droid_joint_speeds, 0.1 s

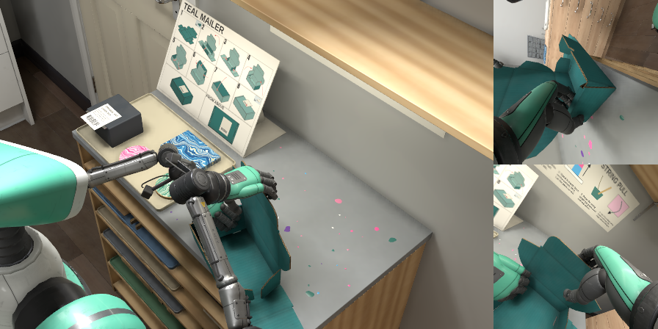R joints 57 18 -55 112 7 -98 59, 533 -10 1043, 30 -2 -95, 95 -6 31, 57, tips 15 11 125, 21 83 126, 4 83 125, -12 84 122, -28 85 110. L joints 35 31 -31 90 75 -64 -96, 552 101 865, 55 -16 -82, 27 96 -1, 21, tips 16 -33 123, 21 -71 125, 4 -67 125, -13 -63 121, -27 -65 110. Torso joints 284. Base. Camera -104 -717 2083, 47 53 -70, 75 -66 1

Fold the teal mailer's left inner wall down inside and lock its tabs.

[0.00, 0.00, 0.00, 0.00, 0.00, 0.00, 0.00, 0.41, 0.000, 0.000, 0.000, 0.000, 0.000, 0.000, 0.000, 0.000, 0.000, 0.000, 0.000, 0.000, 0.000, 0.000, 0.000, 0.00, 0.00, 0.00, 0.00, 0.00, 0.00, 0.00, 0.94, 0.001, -0.010, -0.004, 0.000, 0.000, 0.000, 0.000, 0.000, 0.000, 0.000, 0.000, 0.000, 0.000, 0.000, 0.000, 0.000, 0.000, 0.000, 0.00]
